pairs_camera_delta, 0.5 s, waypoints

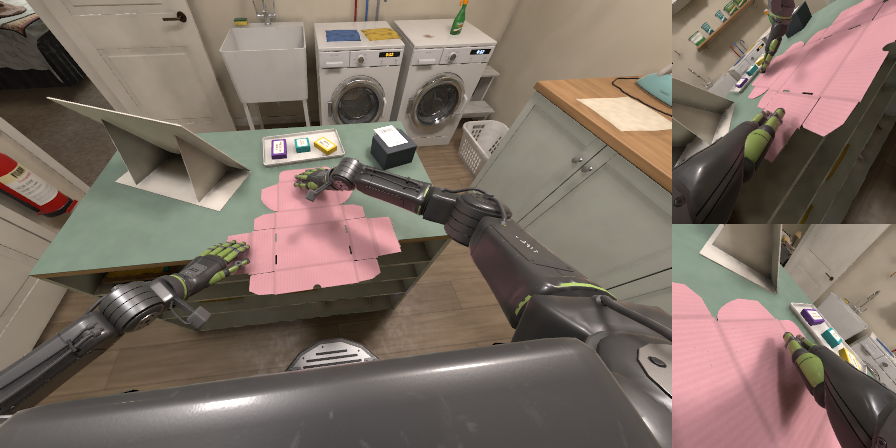R -63 -88 755, -7 51 86, -65 -68 35, 29, tips 55 104 75, 27 145 95, 6 150 106, -18 145 97, -40 123 85. L -283 152 588, 3 50 87, -32 83 -46, 28, tips 56 -104 75, 27 -143 96, 6 -151 105, -18 -145 97, -40 -123 85. Base. Head -6 55. Camera 1403, 0 -57 -82

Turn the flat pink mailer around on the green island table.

R: position x=+65 y=-50 z=-11 rotation rx=+1.8 ry=-4.2 rz=-12.3 grip=+1 thumb thumb_x=+0 thumb_y=+0 thumb_z=+0 index index_x=+0 index_y=+0 index_z=+1 middle middle_x=-2 middle_y=+2 middle_z=-2 ring ring_x=+0 ring_y=-1 ring_z=+0 little little_x=+1 little_y=+1 little_z=+0 | L: position x=+51 y=-53 z=+1 rotation rx=-6.8 ry=-3.9 rz=-4.2 grip=-5 thumb thumb_x=+0 thumb_y=+0 thumb_z=+0 index index_x=+0 index_y=+0 index_z=+0 middle middle_x=-1 middle_y=+7 middle_z=+7 ring ring_x=+0 ring_y=+0 ring_z=+0 little little_x=+0 little_y=+1 little_z=+0 | base forward=+0 left=+0 turn_left=+0.0
